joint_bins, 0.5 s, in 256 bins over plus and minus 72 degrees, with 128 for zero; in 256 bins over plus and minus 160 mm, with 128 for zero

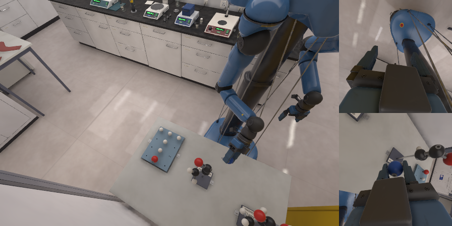R joints -20 -18 128 -36 -81 -11, 431 -223 179, 59 -40 -70, 25 -73 63, 41. L joints -1 -60 135 0 -75 1, 83 217 62, 0 0 -100, 0 -100 0, 94. Torso joints 804. Base. Camera 682 -448 1002, -52 -12 -84, -12 99 -6

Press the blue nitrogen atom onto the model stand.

127 129 127 127 127 129 85 128 129 128 127 127 128 255 128 133 134 128
